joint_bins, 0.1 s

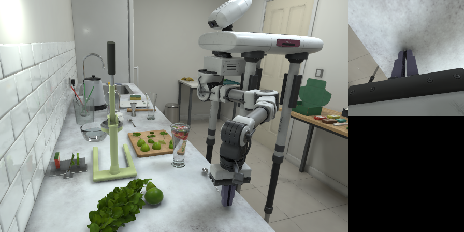R joints -108 95 96 76 85 85 -51, 445 578 923, -1 1 -100, 99 -12 -1, 6. Torso joints 666. Base. Camera 803 1094 1376, -31 -90 -30, -95 31 4

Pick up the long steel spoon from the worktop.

129 132 125 124 125 132 138 1 128 128 128 128
